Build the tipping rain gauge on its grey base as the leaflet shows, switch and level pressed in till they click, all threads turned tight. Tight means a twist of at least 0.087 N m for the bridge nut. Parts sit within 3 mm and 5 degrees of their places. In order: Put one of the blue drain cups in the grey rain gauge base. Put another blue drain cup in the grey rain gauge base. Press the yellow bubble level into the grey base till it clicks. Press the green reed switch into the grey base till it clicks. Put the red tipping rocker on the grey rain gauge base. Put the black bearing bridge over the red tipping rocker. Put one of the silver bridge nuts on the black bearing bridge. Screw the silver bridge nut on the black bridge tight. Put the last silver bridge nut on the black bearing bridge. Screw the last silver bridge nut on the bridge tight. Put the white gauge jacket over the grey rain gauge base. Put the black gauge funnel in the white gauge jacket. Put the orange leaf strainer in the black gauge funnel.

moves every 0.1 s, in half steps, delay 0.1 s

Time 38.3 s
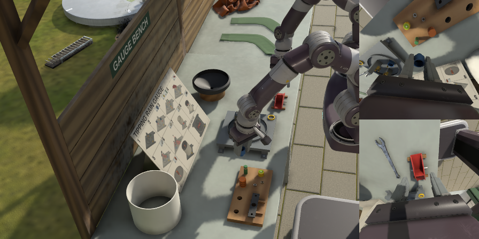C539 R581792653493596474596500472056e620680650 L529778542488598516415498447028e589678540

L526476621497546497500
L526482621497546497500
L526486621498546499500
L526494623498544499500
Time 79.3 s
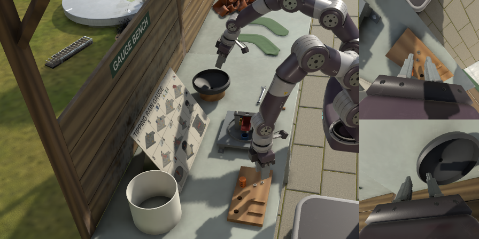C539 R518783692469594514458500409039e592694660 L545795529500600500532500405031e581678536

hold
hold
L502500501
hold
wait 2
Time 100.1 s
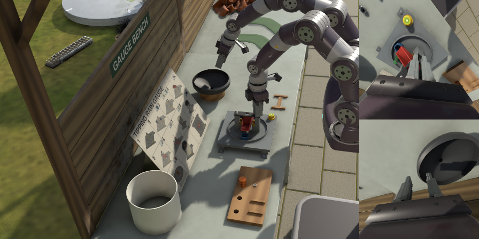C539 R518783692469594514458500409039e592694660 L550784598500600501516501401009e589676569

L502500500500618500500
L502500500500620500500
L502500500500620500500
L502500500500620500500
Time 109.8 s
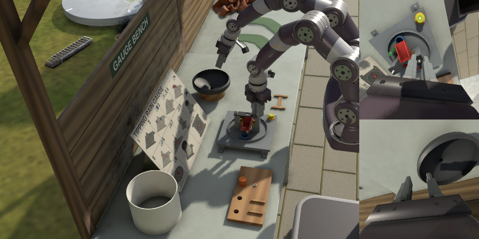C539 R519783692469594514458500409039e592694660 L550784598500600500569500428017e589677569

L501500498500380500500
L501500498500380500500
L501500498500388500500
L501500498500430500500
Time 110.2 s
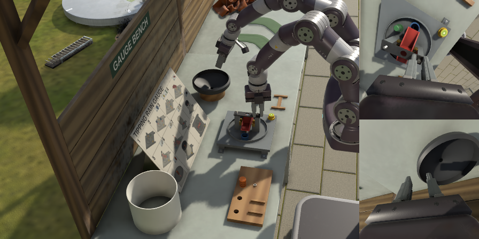C539 R518783692469594514458500409039e592694660 L550784598500600501600500509017e589677569

L501500498500474500500
hold
hold
L501500498500552500483
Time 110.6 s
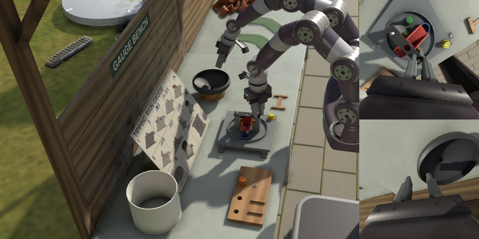C539 R518783692469594514458500409039e592694660 L550784598500600501592500540017e589677569

L501500498500600500500
L502500500500618500500
L502500500500620500500
L502500500500622500500
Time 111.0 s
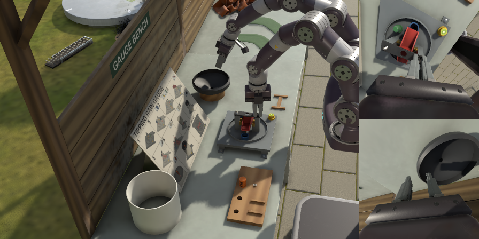C539 R518783692469594514458500409039e592694660 L550784598500600500599500483009e589677569

L502500500500620500500
L502500500500620500500
L502500500500620500500
L502500500500620500500
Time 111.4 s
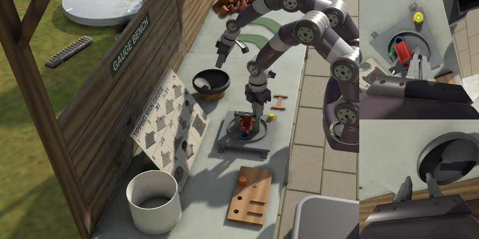C539 R518783692469594514458500409039e592694660 L550784598500600501548500412009e589677569

L502500500500620500500
L502500500500620500500
L502500500500620500500
L502500500500620500500
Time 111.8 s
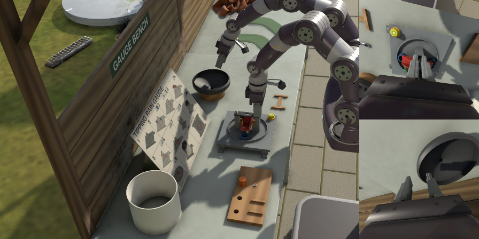C539 R518783692469594514458500409039e592694660 L550784598500600501461500408009e589677569

L502500500500620500500
L502500500500618500500
L502500501500618500500
L502500501500620500500
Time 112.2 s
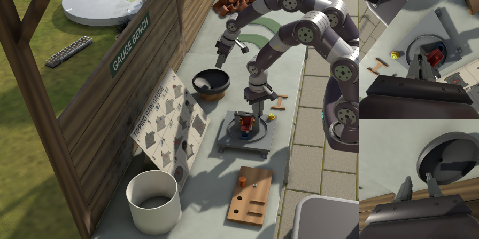C539 R518783692469594514458500409039e592694660 L550784598500600501404500473009e589677569

L502500501500612500500
L502500501500570500500
L502500501500526500500
hold
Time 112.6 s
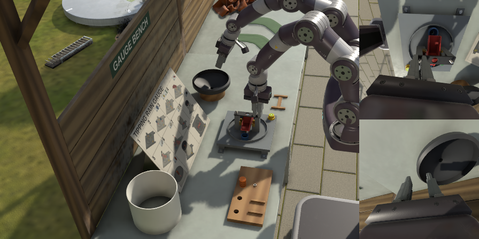C539 R518783692469594514458500409039e592694660 L550784598500600500411500545009e589677569

hold
L502500501500524500500
L502500501500548500500
L502500501500558500500
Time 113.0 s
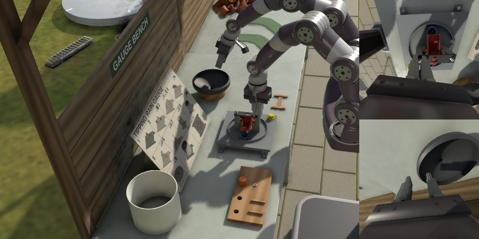C539 R518783692469594514458500409039e592694660 L550784598500600500415500553009e589677569

L502500501500560500500
L502500500500560500500
L502500500502560500500
L502500500500560500500
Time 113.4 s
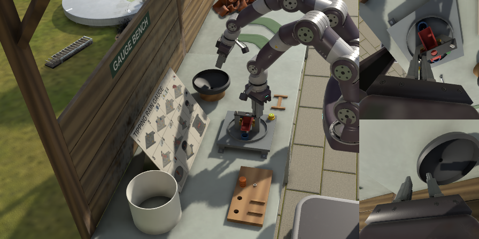C539 R519783692469594514458500409039e592694660 L550784598500600500446500584010e589677569

L502500500500562500500
L502500500500562500500
L500500500500556500500
L500500500500534500500
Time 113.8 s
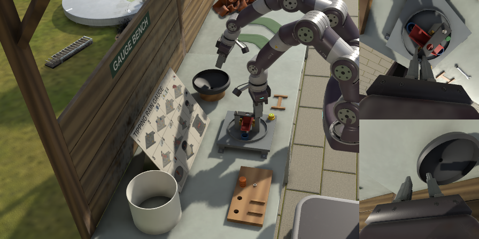C539 R518783692469594514458500409039e592694660 L550784598500600500488500599010e589677569

hold
hold
L502500500500500500510
hold
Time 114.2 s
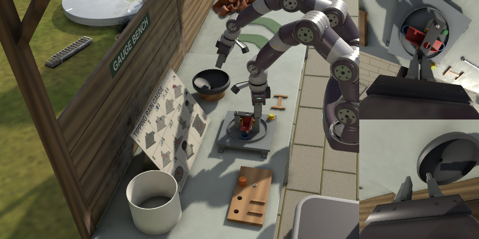C539 R518783692469594514458500409039e592694660 L550784598500600500503500600010e589677569

hold
hold
L502498500
L502486500
L501472498502496501500
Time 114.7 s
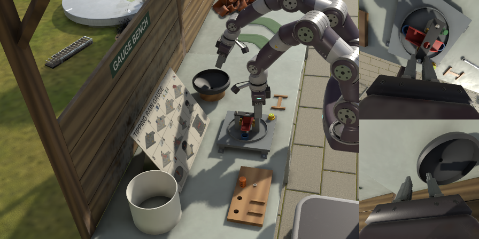C539 R518783692469594514458500409039e592694660 L550784598500600500504500600020e589677569

L498466482502482501500
L493466463503464503500
L491476445506446509500
L489488433509434512500
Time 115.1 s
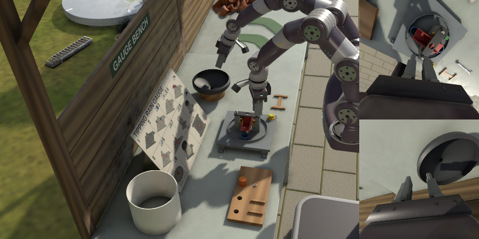C539 R518783692469594514458499409039e592694660 L549777593498600502485497599020e592673565

L488496429511430514500
L487500433514428515500
L488502437514428515500
L490504439513428513500
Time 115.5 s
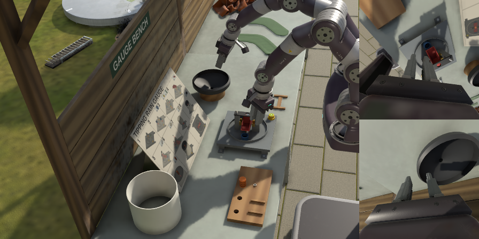C539 R518783692469594514458500409039e592694660 L545777579485599508438485577020e598670556

L490506439515426511500
L490508439514426507500
L490508439513426503500
L492510438512426499500
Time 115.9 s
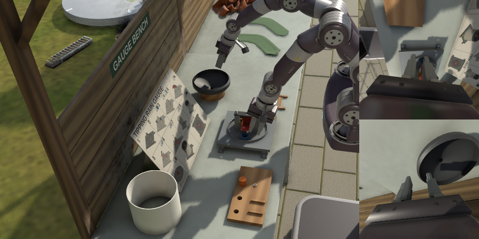C539 R518783692469594514458500409039e592694660 L543778567475597507411474538020e601669551

L493512436511426495500
L493514436510426489500
L495516435509426486500
L495518435509426484500
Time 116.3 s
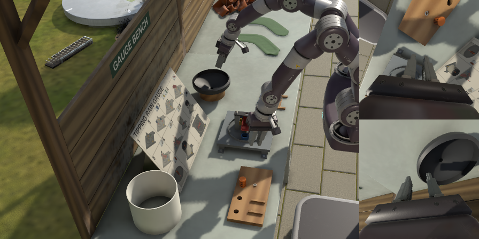C539 R518783692469594514458500409039e592694660 L541781552477597502405478477020e598670547

L497520435508428480500
L499524433505430478500
L498528431504432481500
L497532433502440483500
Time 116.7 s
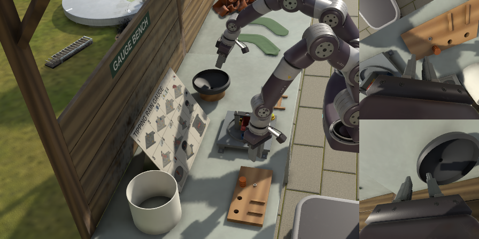C539 R518783692469594514458500409039e592694660 L540786538492600500428494431020e589673543

L498536445501460487500
L497538460500482492500
L499532478499494496500
L501522494
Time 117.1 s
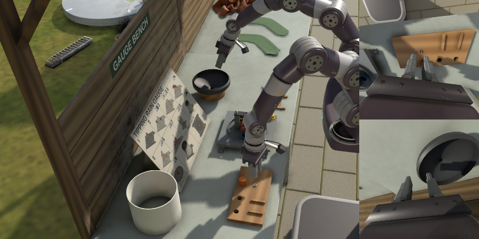C539 R518783692469594514458500409039e592694660 L539794527501600500447501415020e580680536

L502510500
hold
hold
hold
hold
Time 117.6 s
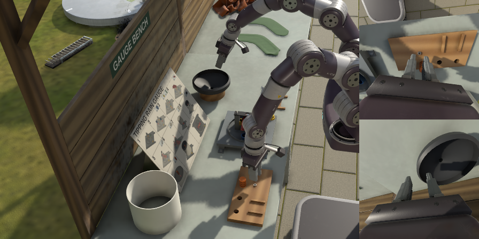C539 R518783692469594514458500409039e592694660 L539796527501600500447500415020e578682535

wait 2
L502506500500498500500
L502518500500496500500
L502530500500492502500
L502536500500490502500
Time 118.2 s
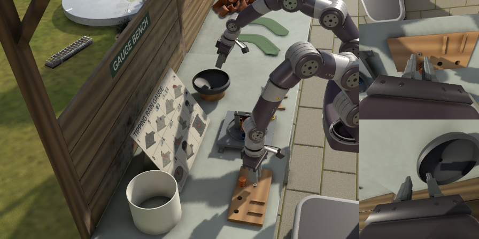C539 R518783692469594514458500409039e592694660 L539799527501600500449500414020e576683535

L502534500500492502500
L502526500
L502518500
L502512500
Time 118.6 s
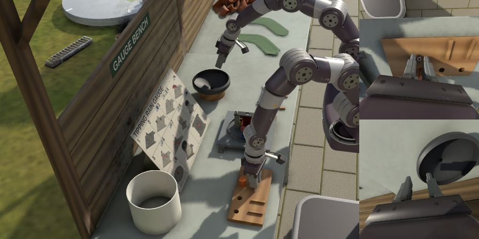C539 R518783692469594514458500409039e592694660 L539806527500600500453500412020e573687534

L502506500
hold
hold
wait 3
L502498501500500500480
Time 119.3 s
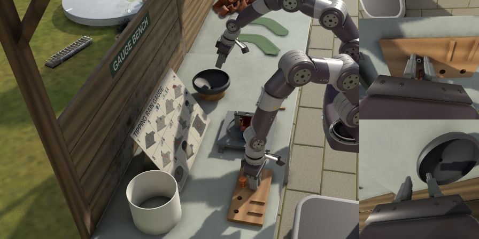C539 R518783692469594514458500409039e592694660 L539808527500600500453500412020e571689534

hold
hold
hold
L504492499
L506482499500498500500
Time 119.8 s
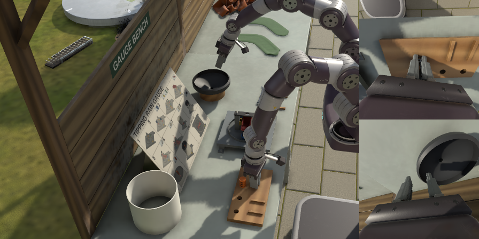C539 R518783692469594514458500409039e592694660 L539807527500600500453500412009e571689534

L512468506500488502500
L524456515499472504500
L527446535500456508500
L518442559503440514500
